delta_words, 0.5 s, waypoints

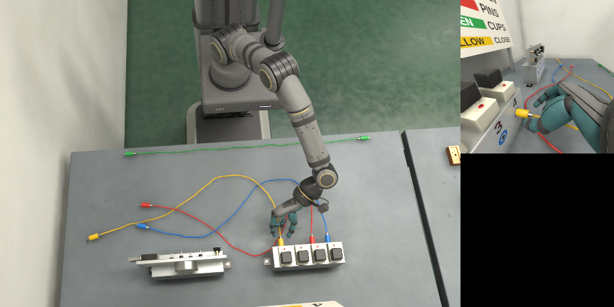R 151 1222 241, -3 69 -73, -100 0 5, 16, tips 13 19 105, 13 60 105, 5 36 61. Base. Camera 1282, 0 93 37, 100 0 0

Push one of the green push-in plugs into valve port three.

R right 79 up 16 away 122 ccw 33t500501500i500500500m500500501
